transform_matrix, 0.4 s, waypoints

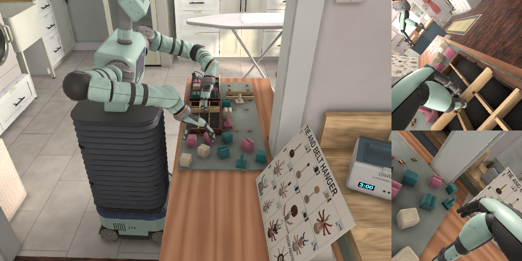R 415 -418 144, 0 0 -100, 100 0 0, 81, tips 13 -10 103, 18 89 104, 3 90 105. L 417 -59 57, -2 -4 -100, 6 100 -4, 0, tips 13 -33 105, 18 -47 105, 3 -46 106. Base. Camera 499 -1385 849, -8 82 -57, 100 8 -3
right matrix: 0.000 1.000 -0.002 0.415 1.000 0.000 0.001 -0.418 0.001 -0.002 -1.000 0.144; gripper: 0.081; thumb: 0.013 -0.010 0.103; index: 0.018 0.089 0.104; middle: 0.003 0.090 0.105
left matrix: -0.998 0.056 -0.021 0.417 0.056 0.998 -0.041 -0.059 0.019 -0.042 -0.999 0.057; gripper: 0.000; thumb: 0.013 -0.033 0.105; index: 0.018 -0.047 0.105; middle: 0.003 -0.046 0.106
base: 0.000 0.000 0.000

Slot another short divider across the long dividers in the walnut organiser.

right matrix: 0.000 1.000 -0.003 0.416 1.000 0.000 -0.001 -0.418 -0.001 -0.003 -1.000 0.144
left matrix: -0.998 0.055 -0.022 0.417 0.056 0.998 -0.039 -0.058 0.020 -0.040 -0.999 0.053; thumb: 0.015 -0.054 0.096; index: 0.017 -0.034 0.099; middle: 0.004 -0.038 0.102
